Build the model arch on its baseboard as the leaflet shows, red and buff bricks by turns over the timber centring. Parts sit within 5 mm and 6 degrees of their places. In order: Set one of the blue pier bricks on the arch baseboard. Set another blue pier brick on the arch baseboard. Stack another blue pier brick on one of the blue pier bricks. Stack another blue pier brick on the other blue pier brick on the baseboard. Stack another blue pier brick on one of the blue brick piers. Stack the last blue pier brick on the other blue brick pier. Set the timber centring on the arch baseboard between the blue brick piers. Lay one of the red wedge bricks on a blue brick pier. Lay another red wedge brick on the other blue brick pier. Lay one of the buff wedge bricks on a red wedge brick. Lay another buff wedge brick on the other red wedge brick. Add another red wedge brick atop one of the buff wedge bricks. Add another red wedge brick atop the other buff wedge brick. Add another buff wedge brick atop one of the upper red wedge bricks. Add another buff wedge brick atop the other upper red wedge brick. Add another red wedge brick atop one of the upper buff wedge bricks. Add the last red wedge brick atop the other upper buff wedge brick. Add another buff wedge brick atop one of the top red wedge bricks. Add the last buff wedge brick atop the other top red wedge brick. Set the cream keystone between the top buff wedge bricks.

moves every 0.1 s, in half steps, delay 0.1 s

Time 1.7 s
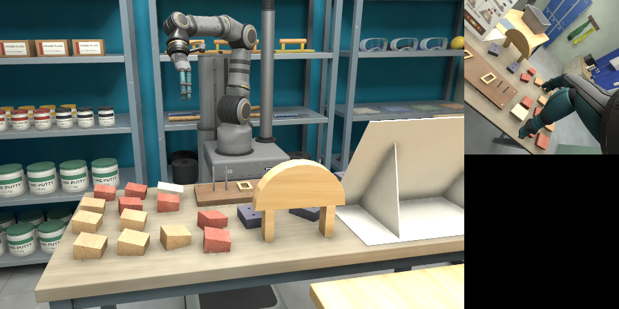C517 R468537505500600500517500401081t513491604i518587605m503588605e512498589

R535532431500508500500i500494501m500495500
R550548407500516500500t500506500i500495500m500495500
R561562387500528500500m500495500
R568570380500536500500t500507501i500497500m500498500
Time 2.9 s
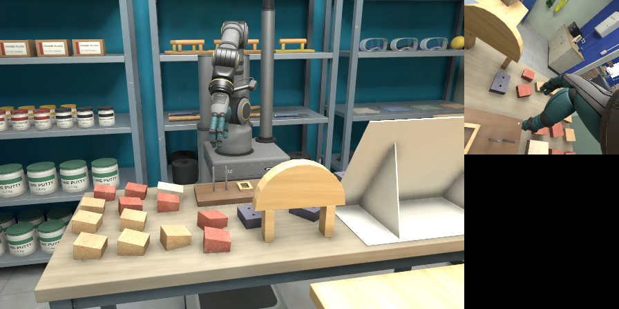C517 R495562468500600501475501403068t513500604i518580605m503580605e505496570

R585554454497530500500
R595558459497532500500
R610564461497538500500
R622568468497542500500
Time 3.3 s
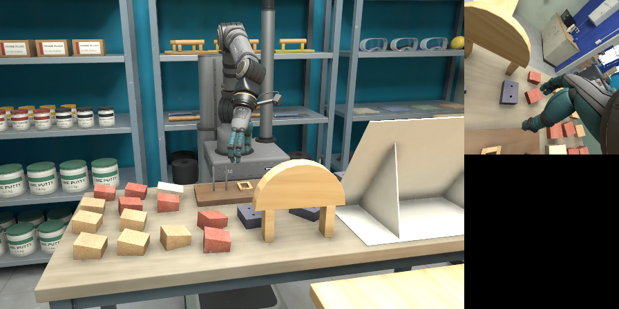C517 R510571461500600501458501409068t513499604i518580605m503580605e501499557

R632572472497544500500
R638574477497544500500
R637576482497542500500e552566391
R631578485499536501500
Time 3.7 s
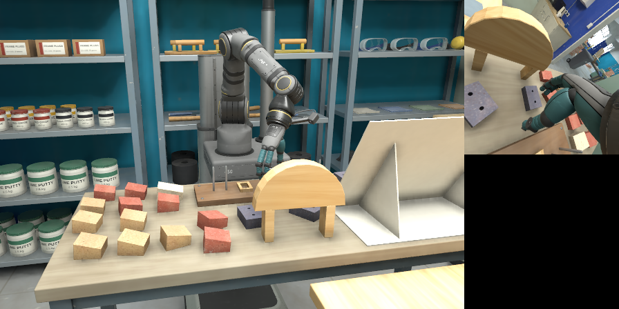C517 R528581457500600501441501419068t513499604i518580605m503580605e504504545

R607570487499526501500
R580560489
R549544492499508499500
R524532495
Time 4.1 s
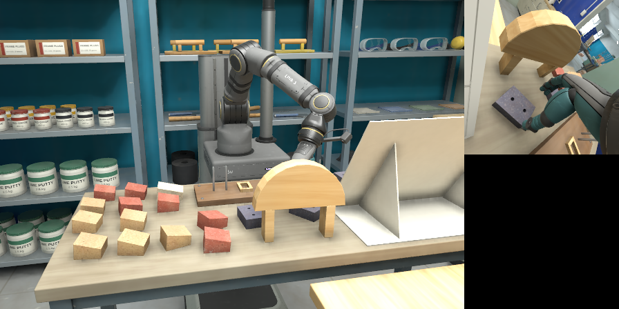C517 R545592455499600500430500428068t513499604i518580605m503580605e514515531

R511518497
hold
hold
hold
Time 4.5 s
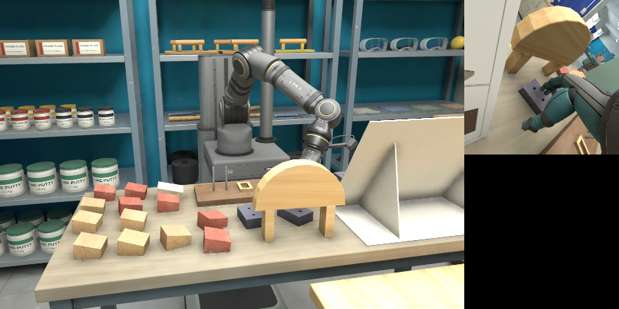C517 R547594455500600500430500429068t513499604i518580605m503580605e515517530

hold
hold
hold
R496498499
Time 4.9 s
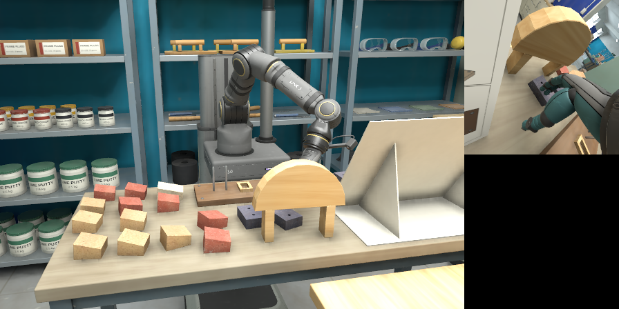C517 R547594455500600500430500429068t513499604i518580605m503580605e515517530

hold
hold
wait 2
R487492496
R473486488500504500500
